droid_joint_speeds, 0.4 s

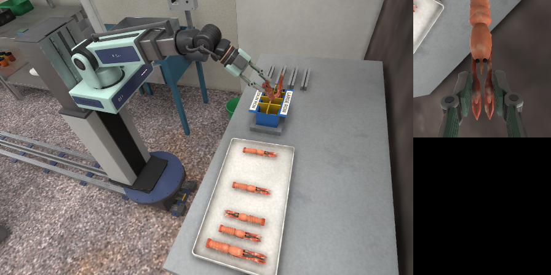R joints 3 100 44 58 3 -50 -140, 778 -31 287, 77 0 -64, 44 72 53, 25. Torso joints 700. Base. Camera 929 -712 799, -35 59 -73, 92 37 -15

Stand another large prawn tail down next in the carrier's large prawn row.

[-0.35, -0.05, 0.006, 0.006, -0.40, 0.15, -0.70, 0.77, 0.000, 0.000, 0.000, 0.000]
